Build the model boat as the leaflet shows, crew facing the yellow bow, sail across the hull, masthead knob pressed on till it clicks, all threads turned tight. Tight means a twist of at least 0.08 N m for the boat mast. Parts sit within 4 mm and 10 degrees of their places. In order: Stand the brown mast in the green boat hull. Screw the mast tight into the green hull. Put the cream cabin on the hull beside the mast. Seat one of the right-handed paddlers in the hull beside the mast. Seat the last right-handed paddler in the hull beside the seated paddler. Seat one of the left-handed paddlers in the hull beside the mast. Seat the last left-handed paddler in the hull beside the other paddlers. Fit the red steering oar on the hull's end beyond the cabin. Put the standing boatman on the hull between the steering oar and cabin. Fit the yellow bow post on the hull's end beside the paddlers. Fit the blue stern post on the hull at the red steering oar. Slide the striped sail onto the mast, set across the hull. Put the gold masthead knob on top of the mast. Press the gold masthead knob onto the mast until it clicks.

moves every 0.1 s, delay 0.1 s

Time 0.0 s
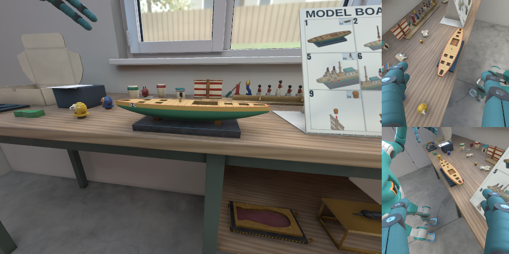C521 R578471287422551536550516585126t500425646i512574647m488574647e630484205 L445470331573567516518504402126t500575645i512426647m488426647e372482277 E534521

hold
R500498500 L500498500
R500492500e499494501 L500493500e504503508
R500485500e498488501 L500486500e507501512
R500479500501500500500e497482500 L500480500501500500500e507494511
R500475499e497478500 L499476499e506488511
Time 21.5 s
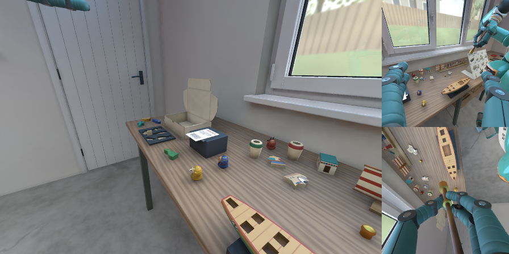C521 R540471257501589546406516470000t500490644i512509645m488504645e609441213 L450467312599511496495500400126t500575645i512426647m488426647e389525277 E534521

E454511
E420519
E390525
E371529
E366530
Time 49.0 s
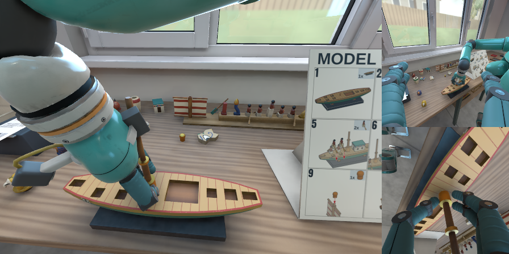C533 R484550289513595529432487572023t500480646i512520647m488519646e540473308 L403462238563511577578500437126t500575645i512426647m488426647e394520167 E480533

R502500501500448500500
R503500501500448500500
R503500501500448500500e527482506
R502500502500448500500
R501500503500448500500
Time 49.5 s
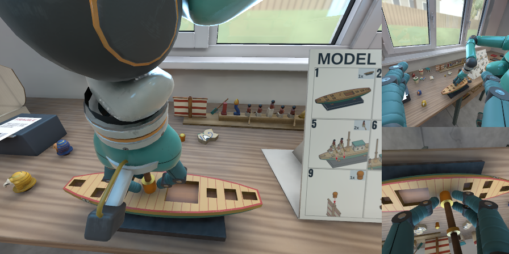C533 R485550290483595527402487483023t500480646i512520647m488519646e553463312 L403462238563511577578500437126t500575645i512426647m488426647e394520167 E480533

R502500502500449500500e522478501
R501499502501450500500
R500499502501455500500e504472497
R499500502500459500500
R499500503500461500500
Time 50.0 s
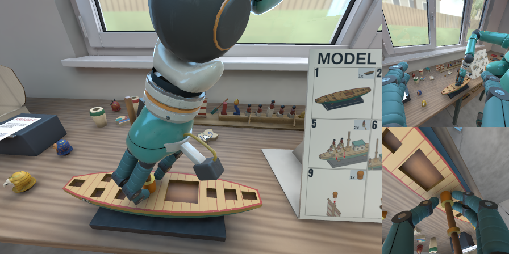C533 R485550290468595503453487413023t500480646i512520647m488519646e559450311 L403462238563511577578500437126t500575645i512426647m488426647e394520167 E480533

R499500502500464500500
R498499502500466500500
R498500501501466500500e503511502
R498501500500464500500e512531506
R499500501500462500500e514541505
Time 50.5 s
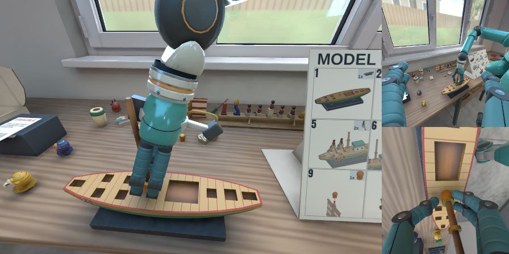C533 R484550291473595483517487402023t500480646i512520647m488519646e560452312 L403462238563511577578500437126t500575645i512426647m488426647e394520167 E480533

R500500501500468500500e509535503
R500499501500483500500
R500501499500495500500
hold
hold
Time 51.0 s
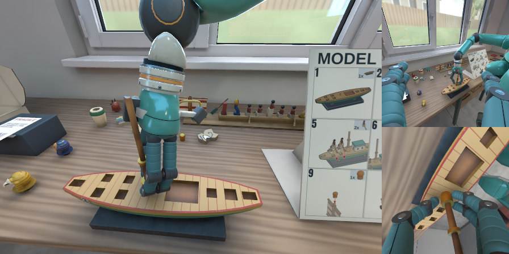C533 R484550291481595474551487415023t500480646i512520647m488519646e562461313 L403462238563511577578500437126t500575645i512426647m488426647e394520167 E480533

R501500500
R501499499
hold
hold
hold
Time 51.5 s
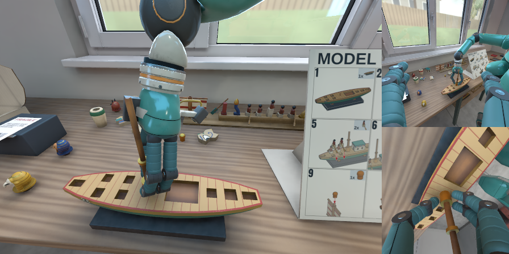C533 R485550291481595474550487415023t500480646i512520647m488519646e562461313 L403462238563511577578500437126t500575645i512426647m488426647e394520167 E480533

Rt500505500i500495500m500495500
hold
Rt500505500i500494500
Rt500501500i500494500m500495500
Ri500494500m500499500
Rt500507497i500496498m500496498
Rt500519492i500488494m500488495
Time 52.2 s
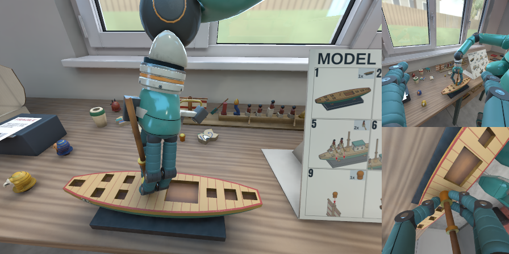C533 R485550291481595474550487415012t500485645i512513647m488514646e562461313 L403462238563511577578500437126t500575645i512426647m488426647e394520167 E480533

Rt500528485i500481490m500481491
R501500499500509500500t500526486m500481491
R502500499500526500500t500526486i500481491m500480491
R502500498500537500500i500480490
R502500498500540500500t500527485i500478490m500479490
R502500498499540500500t500528484i500478489m500478490e508503500
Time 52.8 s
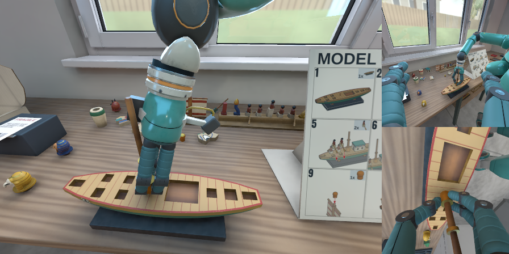C533 R485550291471595487505488401010t500486645i512512646m488514646e565458312 L403462238563511577578500437126t500575645i512426647m488426647e394520167 E480533

R501500497499540500500
R501500497500541500500
R501500497500541500500
R500500497499545500500
R500500497499549500500
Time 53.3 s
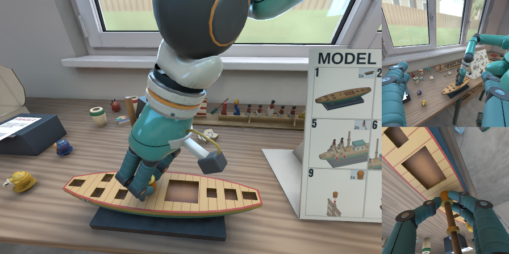C533 R485550290470595510434487426010t500486645i512512646m488514646e565465313 L403462238563511577578500437126t500575645i512426647m488426647e394520167 E480533

R499500497499552500500
R499501497500552500500
R498501498500552500500
R498500498499552500500e469518493
R498500499499552500500
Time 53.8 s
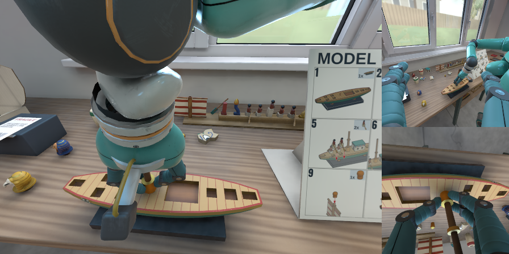C533 R485550289491595531402487512010t500487645i512513646m488514646e551477310 L403462238563511577578500437126t500575645i512426647m488426647e394520167 E480533

R497501500500551500500
R497501500500551500500
R498501501500552500500e479508492
R498501501500552500500e480493496
R498501502500552500500e483486498
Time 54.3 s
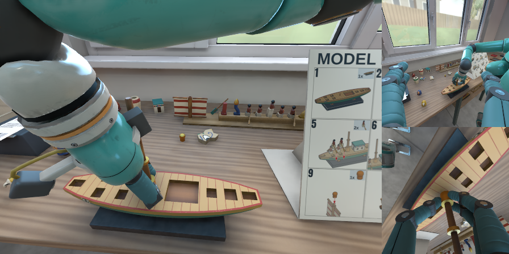C533 R484550289520595525454487588010t500487644i512511646m488516647e539482306 L403462238563511577578500437126t500575645i512426647m488426647e394520167 E480533

R500501503500552500500t500527485m500474487e490493498
R502500503500550500500t500526486i500481491m500472487
R502500502499533500500i500483492m500470486
Ri500487493m500469485
Rt500522488i500494497m500470485
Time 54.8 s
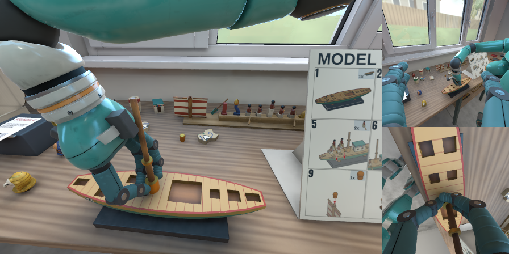C533 R483550289531595506519488597001t500490644i512497640m488518648e536483305 L403462238563511577578500437126t500575645i512426647m488426647e394520167 E480533

R501500501501500500500
Rt500523488i500494497m500469485
R501500501500500500500
hold
Rt500519490i500495497m500474488
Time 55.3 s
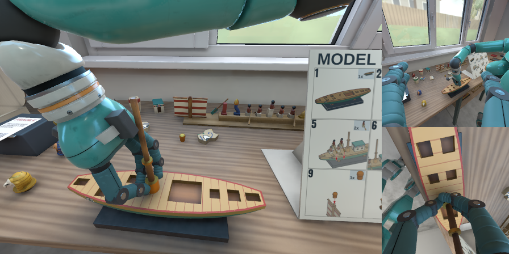C533 R483550289531595506519487597002t500489644i512497640m488519648e536483305 L403462238563511577578500437126t500575645i512426647m488426647e394520167 E480533

Rt500507497i500498499m500489497
Rt500499500i500501500m500501500
Rt500498500i500502500m500502500
Rt500497499i500504500m500503499
Rt500497500i500505501m500504500
Rt500494500i500516504m500503499
Rt500493501i500521506m500499499
R501500500t500496501i500525506m500497499
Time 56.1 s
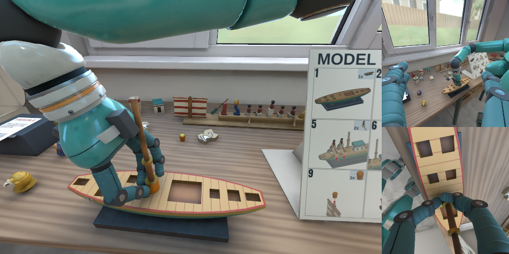C533 R483550289531595506519487597013t500483644i512503641m488523647e536483305 L403462238563511577578500437126t500575645i512426647m488426647e394520167 E480533

Rt500498501i500523506
Ri500508503m500498500
R501500500i500498500
R502500501i500494499m500499500
R503500502
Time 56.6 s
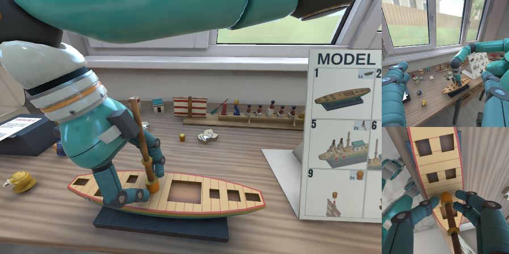C533 R484550290531595506519487597025t500479645i512523647m488520647e537482305 L403462238563511577578500437126t500575645i512426647m488426647e394520167 E480533

hold
R501500501i500499500
R501500500
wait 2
Rt500503500i500497500m500497500
Rt500504500i500496500m500495500
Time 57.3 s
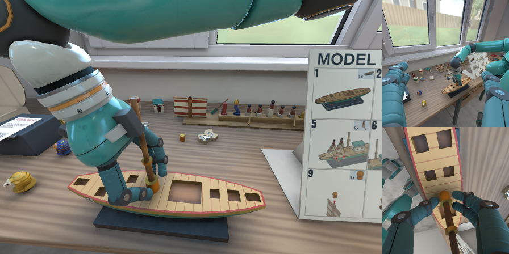C533 R485550290531595506519487597023t500480645i512520646m488520647e538482306 L403462238563511577578500437126t500575645i512426647m488426647e394520167 E480533

Rt500504500i500496500m500495500
Rt500499500i500496500m500495500
Rt500499500i500496500m500495500
Ri500496500m500495500
Ri500498500m500499500
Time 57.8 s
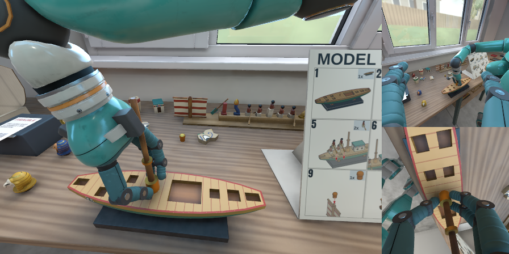C533 R485550290531595506519487597016t500480646i512514647m488513647e538482306 L403462238563511577578500437126t500575645i512426647m488426647e394520167 E480533

Rt500510496i500494497m500493497
Rt500520491i500487494m500486493
Rt500527486i500481491m500480490
R499499500500501500500i500481491
R498499500500507500500t500526486i500479490m500480490
R497498501500515500500t500527486i500478490m500480490
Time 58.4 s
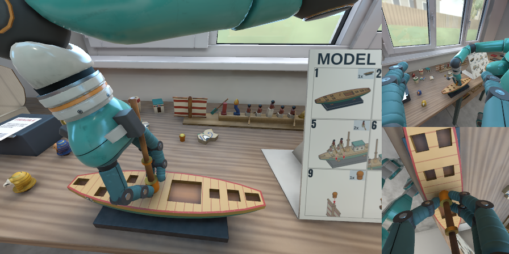C533 R485550290532595505523487596010t500484644i512513646m488510645e538483306 L403462238563511577578500437126t500575645i512426647m488426647e394520167 E480533

R497498502500525500500
R497498502500531500500m500482491
R498498502500523500500
Rm500479489
R500499500500502500500
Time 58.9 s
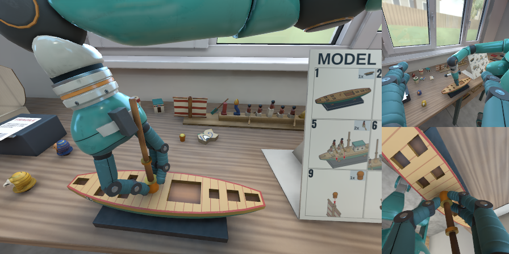C533 R485550290531595493556487582009t500485644i512511646m488511646e539486305 L403462238563511577578500437126t500575645i512426647m488426647e394520167 E480533

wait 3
R500498500
R500498499
hold
hold
Rt500515494i500489495m500487494
Rt500501500i500499500m500499500
Rt500499500i500501500m500501500
Rt500498500i500503500m500502500
Rt500497499i500503499m500503499
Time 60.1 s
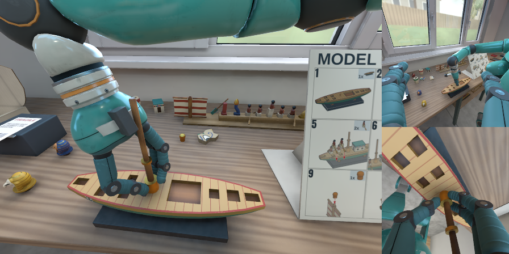C533 R485550290531595493556487582013t500483645i512513646m488513647e539485305 L403462238563511577578500437126t500575645i512426647m488426647e394520167 E480533

Rt500493500i500509500m500510499
Rt500483501i500519500m500520499
Rt500478501i500526500m500524500
Rt500485500i500518500m500517500
Rt500492500i500509500
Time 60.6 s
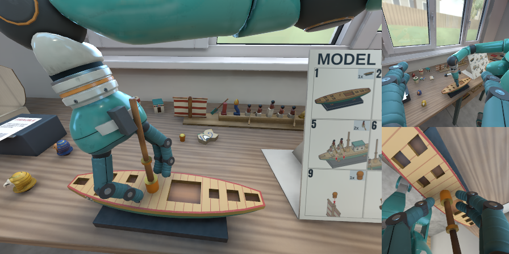C533 R485550290531595493557487581052t500465645i512534646m488534646e539485305 L403462238563511577578500437126t500575645i512426647m488426647e394520167 E480533

Rm500503500
hold
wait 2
R500494501e499489503
R499482501e497475506
R492469506e493471504
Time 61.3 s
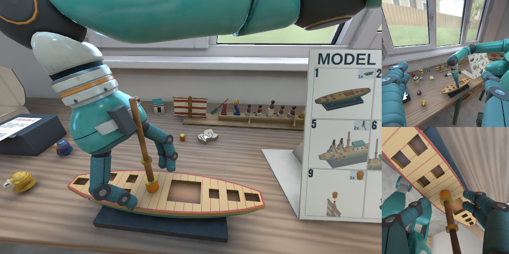C533 R485548290531595493557487581062t500460645i512539646m488539646e539480307 L403462238563511577578500437126t500575645i512426647m488426647e394520167 E480533

R480460515e483464500
R476456524500498500500e480460498
R481456530501494501500e486461498
R499461534501489503500e504463502
R524472536502482504500e531471510
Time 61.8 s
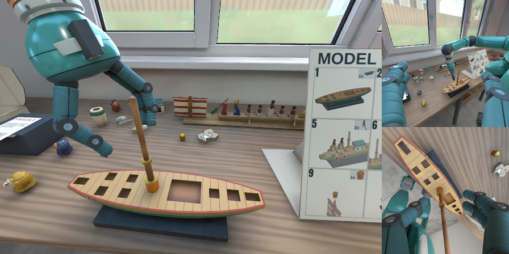C533 R476525302530595496552487585062t500460645i512539646m488539646e533460307 L403462238563511577578500437126t500575645i512426647m488426647e394520167 E480533

R543484535503477504500e550482514
R551492533504475504500e559489513
R551492531504475503500e560489507
R552493531505475501500e560490502
R552494531505474500500e559491497
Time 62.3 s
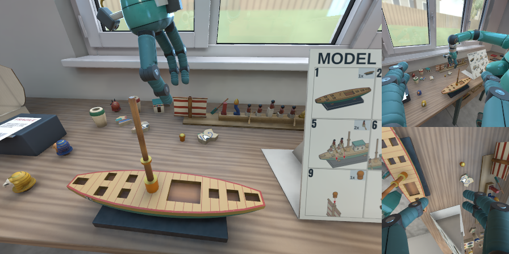C533 R499518321522597513512484598062t500460645i512539646m488539646e564452312 L403462238563511577578500437126t500575645i512426647m488426647e394520167 E480533

R552495531505475499500e559492493
R552493531506475499500e558494488
R552494531506475498500e557498484
R551492531507475497500
R551494531507476495500
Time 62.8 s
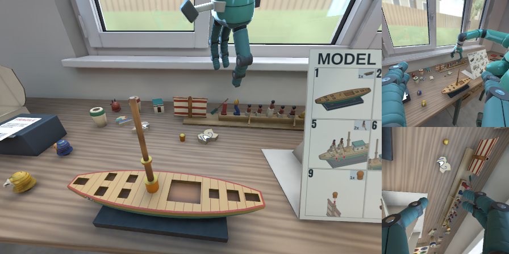C533 R528514338513594532466474590062t500460645i512539646m488539646e596450305 L403462238563511577578500437126t500575645i512426647m488426647e394520167 E480533

R552493531508476495500
R552494531508476494500
R552494531509476493500
R551494531509477492500
R545494527508480493500
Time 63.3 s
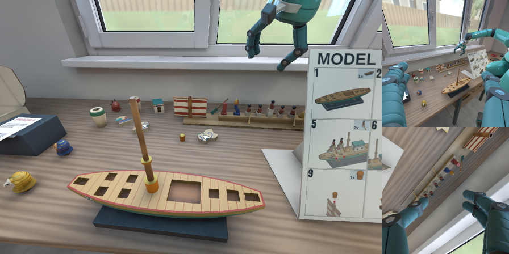C533 R556511355504587549427469561062t500460645i512539646m488539646e619447288 L403462238563511577578500437126t500575645i512426647m488426647e394520167 E480533

R532496519506486494500
R518498511504492496500
R507499505
hold
hold
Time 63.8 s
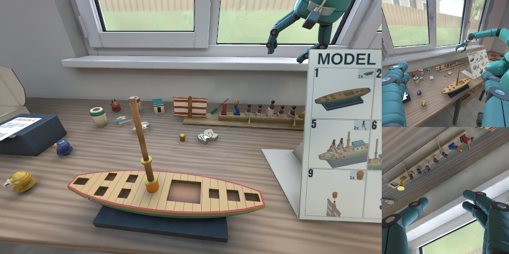C533 R568509363501583556415471544062t500460645i512539646m488539646e624446283 L403462238563511577578500437126t500575645i512426647m488426647e394520167 E480533

hold
hold
hold
R499501500
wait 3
B501501500
B503504502
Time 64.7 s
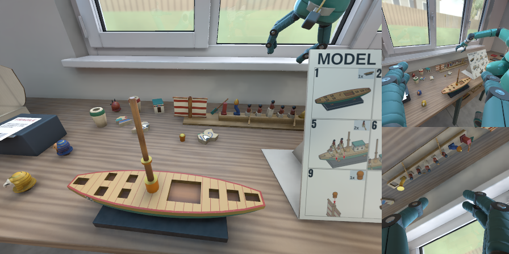C533 R568510363501583556415471544062t500460645i512539646m488539646e623446283 L403462238563511577578500437126t500575645i512426647m488426647e394520167 E480533

B507510506
B511516509
B514520512
B518524514
B521529516
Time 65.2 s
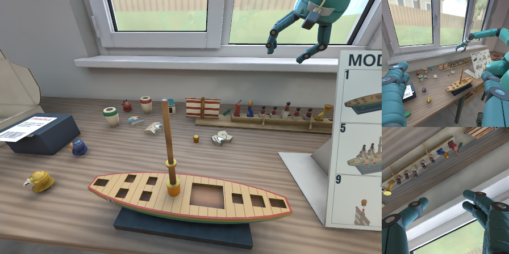C533 R568510363501583556415471544062t500460645i512539646m488539646e623446283 L403462238563511577578500437126t500575645i512426647m488426647e394520167 E480533

B523532518
B524534520
B525536520
B526537521
B526536521
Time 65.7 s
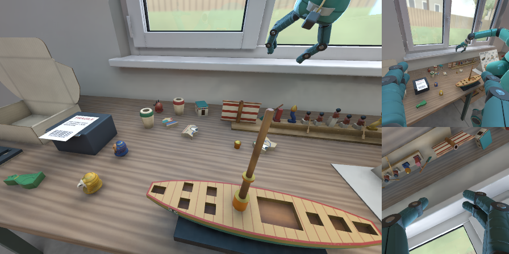C533 R568509363501583556415471544062t500460645i512539646m488539646e623446283 L403462238563511577578500437126t500575645i512426647m488426647e394520167 E480533

B525535520
B524534519
B522532518
B520528517
B517524514
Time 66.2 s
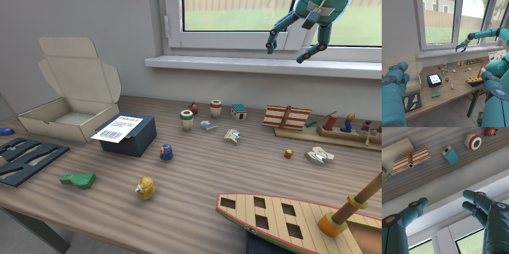C533 R568509363501583556415471545062t500460645i512539646m488539646e624446283 L403462238563511577578500437126t500575645i512426647m488426647e395520167 E480533

B514520511
B511515508
B507509506
B503504503
hold
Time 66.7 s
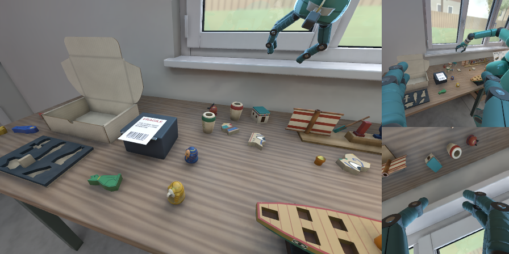C533 R568509363501583556415471545062t500460645i512539646m488539646e624446283 L403462238563511577578500437126t500575645i512426647m488426647e395520167 E480533

hold
hold
hold
R500508503496496498500
R500518507491491495500
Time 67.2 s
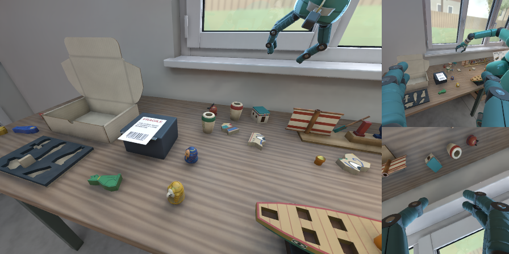C533 R568511363500584554414473543062t500460645i512539646m488539646e623446284 L403462238563511577578500437126t500575645i512426647m488426647e394520167 E480533

R500530511486486493500
R501537514483483491500
R501540516481480492500
R500540516481479493500
R501540515481479495500
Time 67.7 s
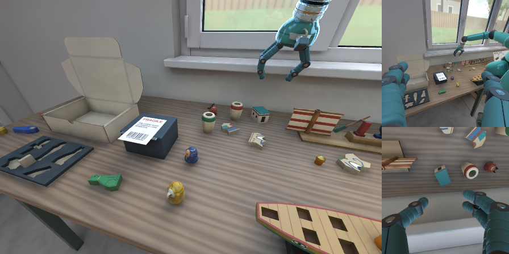C533 R568530370500597525402496518062t500460645i512539646m488539646e611456297 L403462238563511577578500437126t500575645i512426647m488426647e394520167 E480533

R501541515482479496500
R501542513485482498500
R500541510489486499500
R501531505495493499500
R502517502499498500500
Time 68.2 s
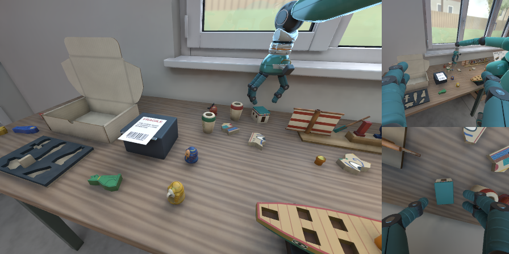C533 R568552375500600500401500490062t500460645i512539646m488539646e591472307 L403462238563511577578500437126t500575645i512426647m488426647e394520167 E480533

R502507500
hold
hold
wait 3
R501499501
hold
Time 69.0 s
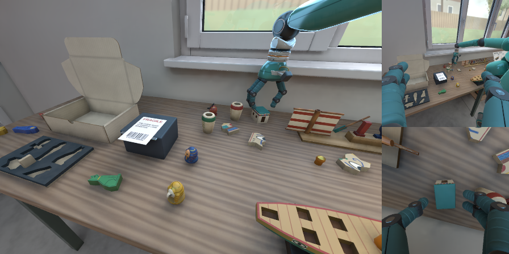C533 R569553375500600500401500490062t500460645i512539646m488539646e591473307 L403462238563511577578500437126t500575645i512426647m488426647e394520167 E480533

hold
R500500500
hold
R500502500t500503500i500497500m500497500
R500510500500500499500t500506500i500496500m500496500
R500518500t500502500i500497500m500497500e492507502
R500519500t500507500i500495500m500495500
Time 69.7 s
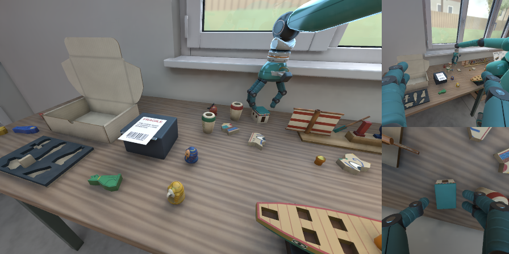C533 R569556375500600500401500490056t500464645i512537646m488536646e589475308 L403462238563511577578500437126t500575645i512426647m488426647e394520167 E480533

R500515501t500499500i500500501m500500501
R500509500i500501500m500501500
R500503500
Ri500501500
R500500500
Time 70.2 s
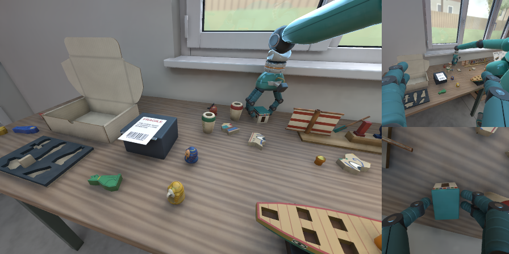C533 R569562375501600500401501490056t500463645i512536647m488536647e587478308 L403462238563511577578500437126t500575645i512426647m488426647e394520167 E480533

hold
hold
hold
R499500500
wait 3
Rt500505500i500495500m500495500
hold
Rt500505500i500495500m500495500
Rt500505500i500495500m500495500
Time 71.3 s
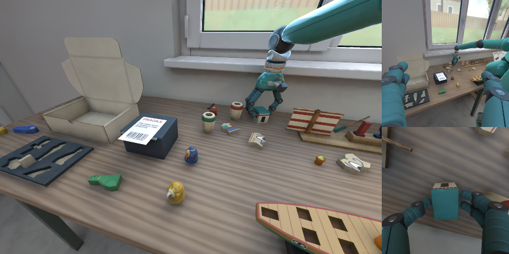C533 R569562375501600500401500490048t500467645i512533647m488533647e587478308 L403462238563511577578500437126t500575645i512426647m488426647e394520167 E480533

Rt500505500i500495500m500495500
Rt500505500i500495500m500495500
Rt500505500i500495500m500495500
Rt500502500i500495500m500495500
Ri500498500m500499500
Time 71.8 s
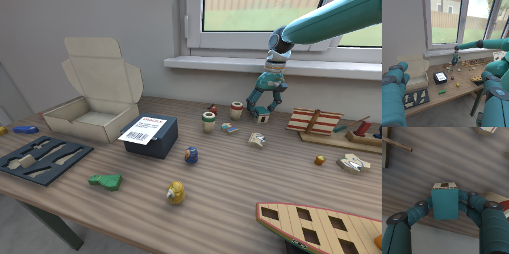C533 R569562375501600500401501490037t500472646i512527647m488527647e587478308 L403462238563511577578500437126t500575645i512426647m488426647e394520167 E480533

Rt500505499i500497499m500497499
Rt500509497i500495498m500495498
Rt500510497i500494498m500494498
Rt500510497i500493498m500493498
Rt500509498
R500493500
R500481500
